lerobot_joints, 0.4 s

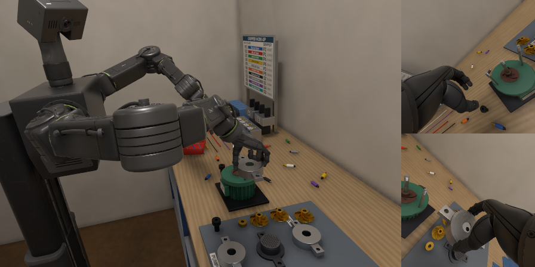R joints 107 53 -112 118 59 -64 75, 531 -185 227, 0 0 -100, 100 1 0, 68, tips 13 0 105, 20 81 106, 5 81 106, -8 36 48, -19 35 43. L joints 111 37 -115 117 61 -67 89, 519 102 230, -1 0 -100, -100 -1 1, 32, tips 13 -17 105, 20 -62 105, 6 -62 105, -8 -34 56, -18 -33 50. Torso joints 832. Base. Camera 284 -818 604, 17 91 -37, 97 -22 -9
{"right_j1.pos": 106.9, "right_j2.pos": 52.7, "right_j3.pos": -111.7, "right_j4.pos": 117.6, "right_j5.pos": 58.7, "right_j6.pos": -63.7, "right_j7.pos": 74.7, "right_grip.pos": 85, "right_thumb_x.pos": 12.9, "right_thumb_y.pos": 0.0, "right_thumb_z.pos": 104.6, "right_index_x.pos": 20.0, "right_index_y.pos": 80.9, "right_index_z.pos": 105.5, "right_middle_x.pos": 5.4, "right_middle_y.pos": 81.0, "right_middle_z.pos": 105.6, "right_ring_x.pos": -8.2, "right_ring_y.pos": 36.2, "right_ring_z.pos": 47.6, "right_little_x.pos": -18.5, "right_little_y.pos": 34.6, "right_little_z.pos": 43.1, "left_j1.pos": 111.0, "left_j2.pos": 37.1, "left_j3.pos": -115.1, "left_j4.pos": 117.0, "left_j5.pos": 61.0, "left_j6.pos": -66.9, "left_j7.pos": 89.0, "left_grip.pos": 40, "left_thumb_x.pos": 12.5, "left_thumb_y.pos": -16.9, "left_thumb_z.pos": 104.9, "left_index_x.pos": 19.9, "left_index_y.pos": -61.9, "left_index_z.pos": 105.2, "left_middle_x.pos": 5.5, "left_middle_y.pos": -61.8, "left_middle_z.pos": 105.0, "left_ring_x.pos": -8.2, "left_ring_y.pos": -33.8, "left_ring_z.pos": 55.6, "left_little_x.pos": -18.1, "left_little_y.pos": -32.6, "left_little_z.pos": 50.3, "t1.pos": 832.2, "forward.pos": 0.0, "left.pos": 0.0, "turn_left.pos": 0.0}

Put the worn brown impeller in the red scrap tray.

{"right_j1.pos": 108.0, "right_j2.pos": 71.3, "right_j3.pos": -116.8, "right_j4.pos": 118.8, "right_j5.pos": 58.6, "right_j6.pos": -55.4, "right_j7.pos": 58.8, "right_grip.pos": 66, "right_thumb_x.pos": 14.6, "right_thumb_y.pos": 30.6, "right_thumb_z.pos": 102.5, "right_index_x.pos": 19.0, "right_index_y.pos": 65.9, "right_index_z.pos": 106.5, "right_middle_x.pos": 5.3, "right_middle_y.pos": 68.1, "right_middle_z.pos": 104.6, "right_ring_x.pos": -9.1, "right_ring_y.pos": 36.0, "right_ring_z.pos": 48.0, "right_little_x.pos": -18.3, "right_little_y.pos": 34.6, "right_little_z.pos": 43.1, "left_j1.pos": 105.8, "left_j2.pos": 18.6, "left_j3.pos": -112.1, "left_j4.pos": 99.4, "left_j5.pos": 63.2, "left_j6.pos": -66.8, "left_j7.pos": 90.8, "left_grip.pos": 40, "left_thumb_x.pos": 12.6, "left_thumb_y.pos": -17.1, "left_thumb_z.pos": 105.1, "left_index_x.pos": 19.9, "left_index_y.pos": -62.1, "left_index_z.pos": 105.3, "left_middle_x.pos": 5.0, "left_middle_y.pos": -61.8, "left_middle_z.pos": 105.2, "left_ring_x.pos": -8.2, "left_ring_y.pos": -33.8, "left_ring_z.pos": 55.6, "left_little_x.pos": -17.7, "left_little_y.pos": -32.2, "left_little_z.pos": 49.9, "t1.pos": 830.8, "forward.pos": 0.0, "left.pos": -0.2, "turn_left.pos": 0.0}
